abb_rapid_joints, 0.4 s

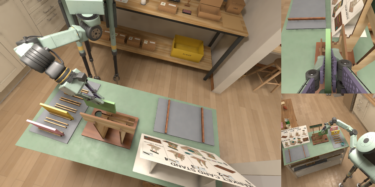R joints 55 96 -61 90 -65 78 -24, 793 55 251, 28 64 -71, 91 -41 0, 9. Torso joints 619. Base. Camera 1077 134 762, -49 17 -85, 16 98 10
MoveAbsJ [54.5,95.6,-61.0,90.5,-64.5,78.3,-23.8], vmax, fine, tool0;
g_MoveTo 8.5;
Set_torso [618.7];
Set_base [0.0,0.0,0.0];

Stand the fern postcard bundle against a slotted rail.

MoveAbsJ [48.2,94.8,-66.2,93.0,-69.6,70.9,-18.2], vmax, fine, tool0;
g_MoveTo 6.0;
Set_base [-0.1,0.1,0.0];
